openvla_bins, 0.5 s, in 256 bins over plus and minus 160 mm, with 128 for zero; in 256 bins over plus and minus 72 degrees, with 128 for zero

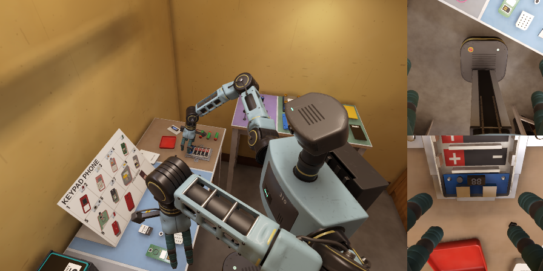R -90 52 1319, -15 71 69, -25 65 -72, 76, tips 19 -46 131, 19 47 131, -19 41 131, -19 -41 131. L -64 248 583, 0 75 66, -21 -65 73, 112, tips 19 66 131, 19 -66 131, -19 -66 131, -19 66 131. Base. Camera 965, 0 -75 -66

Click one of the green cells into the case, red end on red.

129 123 124 128 128 128 150 128 129 128 128 125 128 128 128 128 128 128 128 128 128 128 128 128 128 255 128 128 128 128 128 128 128 128 128 128 128 128 128 128 128
